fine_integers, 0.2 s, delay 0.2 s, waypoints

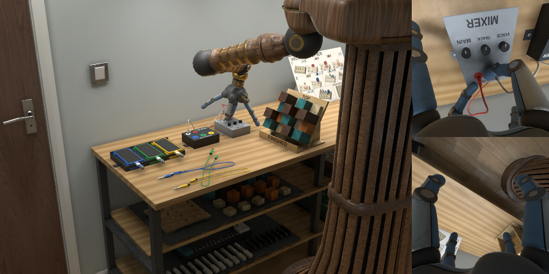R 411 -497 283, 0 0 -100, 0 100 0, 195, tips 0 -110 179, 109 0 179, 0 109 179, -109 0 179. L 769 194 52, 14 16 -98, -76 65 0, 24, tips 0 22 163, 145 0 159, 0 -22 163, -143 0 160. Base. Camera -1331 1165 938, 85 -34 -39, -38 -93 -1
41136,-49689,28293,-3,-31397,-7,19540,0,-10963,17891,10945,2,17896,1,10942,17898,-10945,2,17896,76880,19444,5235,-12389,26674,1349,2424,0,2204,16292,14460,5,15874,-40,-2180,16262,-14296,-42,15979,0,0,0

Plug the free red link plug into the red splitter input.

41099,-49650,28311,-4,-31408,8,19540,0,-10955,17894,10935,2,17900,1,10935,17900,-10935,2,17900,77114,19591,10269,-12397,26664,1393,2500,0,2213,16202,14610,5,15754,-21,-2180,16261,-14561,-42,15781,-17,-11,5
